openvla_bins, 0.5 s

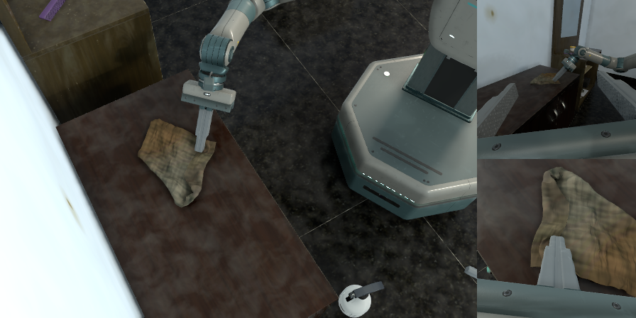R -103 -34 1299, -19 90 39, -96 -25 11, 0. L 461 147 899, -85 -43 30, 50 -84 21, 128. Camera 1664, 1 -47 -88

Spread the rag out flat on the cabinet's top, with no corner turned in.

171 133 118 128 128 128 0 128 128 128 128 128 128 255
